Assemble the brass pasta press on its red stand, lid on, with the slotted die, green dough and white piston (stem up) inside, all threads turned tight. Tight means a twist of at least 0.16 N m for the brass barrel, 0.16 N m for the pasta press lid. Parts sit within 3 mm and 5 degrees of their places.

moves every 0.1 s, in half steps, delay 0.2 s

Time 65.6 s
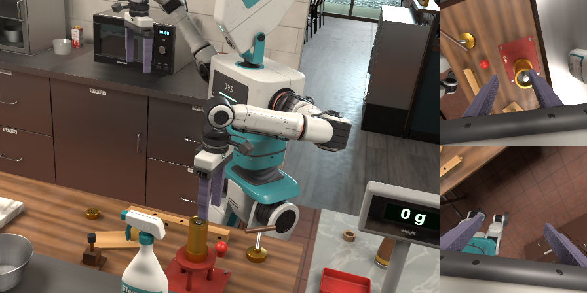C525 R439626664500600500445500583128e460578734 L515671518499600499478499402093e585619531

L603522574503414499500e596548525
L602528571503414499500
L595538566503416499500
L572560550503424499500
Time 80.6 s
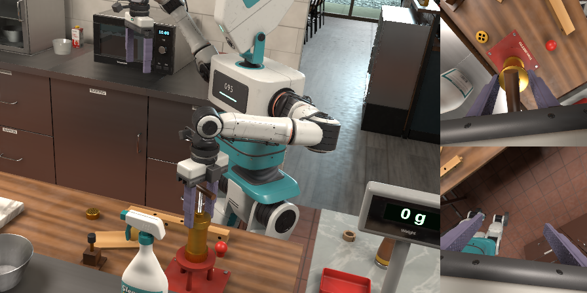C525 R439626664500600500445500583128e460578734 L502676508500600500588500547059e573619530

L499500497500608500500
L499500497500608500500e502500501
L499500497500608500500
L499500497500608500500
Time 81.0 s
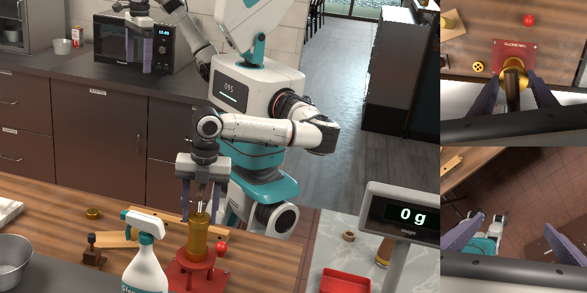C525 R439626664500600500445500583128e460578734 L502676508500600500594500467059e573620529

L498500499500608500500
L498500499502608501500
L498500499502610501500e502500501
L498500499501610503500
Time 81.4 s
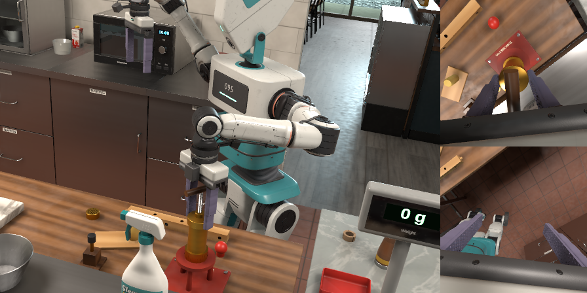C525 R439626664500600500445500583128e460578734 L502676508500600500549500413059e573621529

L498500499501608503500
L498500499502608501500
L498500499502608501500e496496500
L498500499502608501500
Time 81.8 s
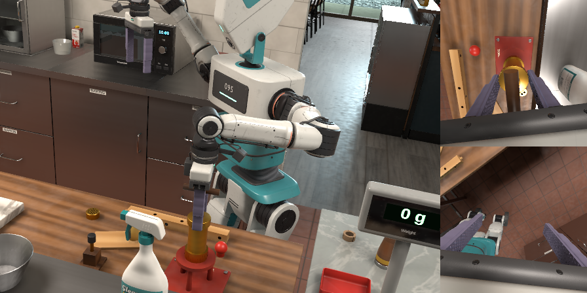C525 R440626664500600500445500583128e460578734 L502676508500600500469500405059e573621529

L497500501500608500500
L497500501500608500500
L497500501500610500500
L497500501500610500500
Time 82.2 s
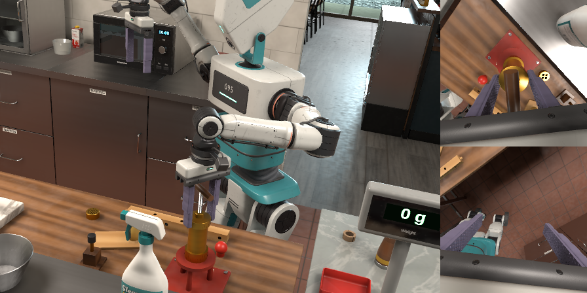C525 R440626664500600500445500583128e460578733 L502676508500600500405500468058e573622529

L497500501500608500500
L499500502500608500500e500496500
L499500502500608500500
L500500500500608500500
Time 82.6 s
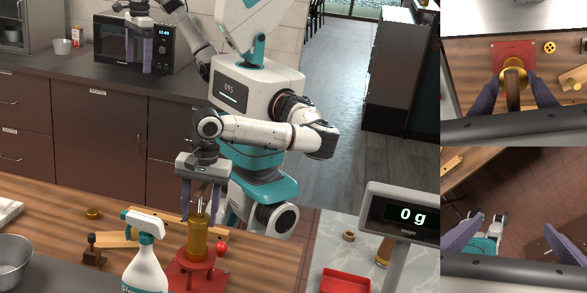C525 R439626664500600500445500583128e460578734 L502676508500600500408500539058e573622529

L500500500500602500540
L500500500500564500540
L500500500500516500540
L500500500500458500540
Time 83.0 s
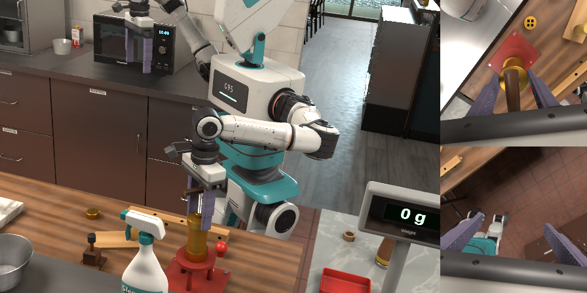C525 R439626664500600500445500583128e460578734 L502676508500600500454500589058e573623529

L500500500500412500540
L500500500500394500526e504492502
L500500500500392500500
L500498500500392500500
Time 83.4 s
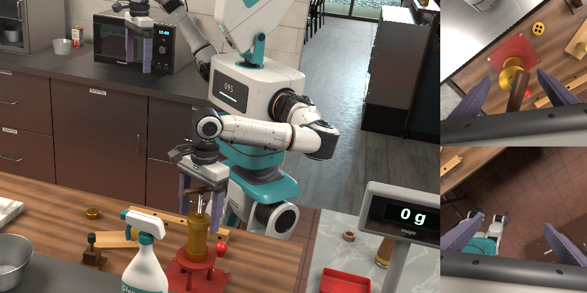C525 R439626664500600500445500583128e460578734 L502676508500600500410500544101e573622529

L500500500500392500500
L500500500500392500500
L500500500502392501500
L500500500500390500500e504494502
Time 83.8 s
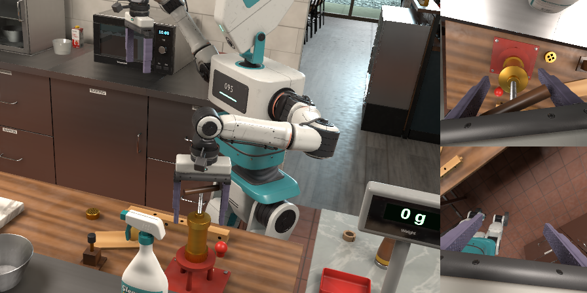C525 R439626664500600500445500583128e460578734 L502676508500600500404500473101e573622529

L500502500500390500500
L499500502500392500500
L500500500500392500500
L500500500500392500500e499490502
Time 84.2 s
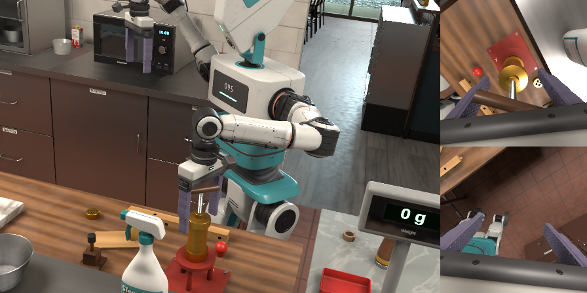C525 R439626664500600500445500583128e460578734 L502676508500600500455500411101e573621529

L500500500500392500500
L500498500500392500500
L500500500500392500500
L500502500500392500500
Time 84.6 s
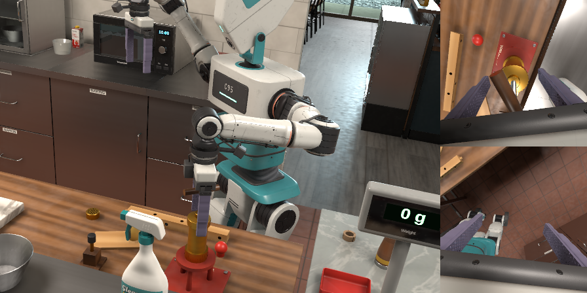C525 R439626664500600500445500583128e460578734 L502676508500600500544500410101e573620529

L500500500500392500500
L500500500500392500500
L500500500500392500500e504494502
L500500500500392500500
